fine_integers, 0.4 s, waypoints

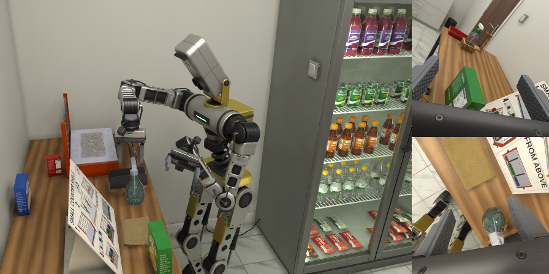R 471 48 1132, 8 12 -99, 83 -56 0, 70. L 360 241 1133, 57 82 -6, 77 -50 39, 104. Base. Camera 1042 1293 1849, -54 -73 -41, -81 58 4
47124,4754,113247,-27086,-14349,-2044,7000,36010,24124,113327,-15881,-12963,-18533,10356,0,0,0

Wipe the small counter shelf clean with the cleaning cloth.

47118,4726,113253,-27090,-14316,-2052,7000,36066,24028,113333,-15868,-12967,-18528,10356,-1,1,1182
